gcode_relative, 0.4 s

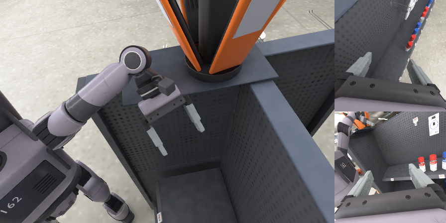R 326 -362 1153, 41 91 -7, 89 -42 -21, 94. L 542 347 1387, 66 -20 -73, -41 -90 -13, 94. Camera 715 141 1826, -44 45 -78, 80 59 -11

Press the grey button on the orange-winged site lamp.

T2 G91 G1 X-70.9 Y40.5 Z51.4 A-3.8 B-3.3 C9.2 S94.0
